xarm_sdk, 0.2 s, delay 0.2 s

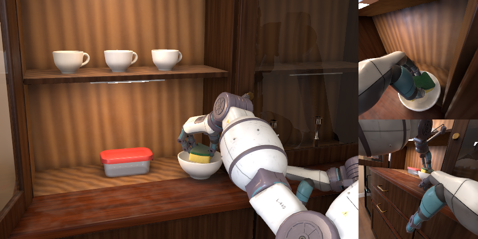R 493 17 926, 54 29 -79, 83 -28 47, 119, tips 21 -14 152, 30 130 154, 6 130 154. L 751 -72 1025, 12 -47 -88, -99 0 -14, 43, tips 21 -24 154, 30 -88 155, 5 -88 155. Camera 295 1029 1418, 42 -87 -24, -90 -44 1
right.set_servo_cartesian([492.9, 16.5, 925.9, 149.1, -23.2, 84.4])
right.set_gripper_position(850)
right.move_thumb(21.3, -13.7, 151.9)
right.move_index(29.9, 129.7, 153.6)
right.move_middle(5.7, 130.3, 154.5)
left.set_servo_cartesian([750.5, -72.2, 1024.8, -171.0, -27.5, -94.4])
left.set_gripper_position(310)
left.move_thumb(20.9, -24.2, 154.0)
left.move_index(30.1, -88.1, 155.2)
left.move_middle(5.5, -87.9, 154.9)

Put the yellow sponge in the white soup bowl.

right.set_servo_cartesian([493.0, 16.7, 926.2, 149.0, -23.2, 84.4])
right.move_thumb(21.2, -13.5, 151.9)
right.move_index(30.0, 129.5, 153.6)
right.move_middle(5.7, 130.2, 154.5)
left.set_servo_cartesian([748.1, -69.7, 993.3, -170.9, -27.6, -94.4])
left.set_gripper_position(294)
left.move_thumb(21.0, -25.2, 154.0)
left.move_index(30.1, -90.1, 155.2)
left.move_middle(5.5, -89.9, 154.9)
